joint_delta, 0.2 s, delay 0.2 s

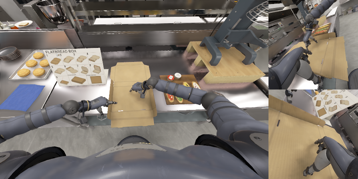R joints 46 33 -75 92 53 -44 0, 500 -49 23, -1 -1 -100, 54 84 -1, 72, tips 15 -13 123, 15 106 124, 6 44 74, -10 41 66, -22 39 60. L joints 32 69 -74 122 76 -18 -13, 359 147 88, -3 -32 -95, -58 78 -24, 72, tips 15 12 123, 15 -106 124, 6 -44 74, -10 -40 66, -21 -39 60. Torso joints 868. Base. Head -4 57. Camera 121 -4 676, 54 -4 -84, -7 -100 0

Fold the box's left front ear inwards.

R487487494464501525480499t500500500i500501500m500499500r500500500l500500500 L503497499495509498493499t500500500i500501500m500500501r500500501l501500500 B500500500
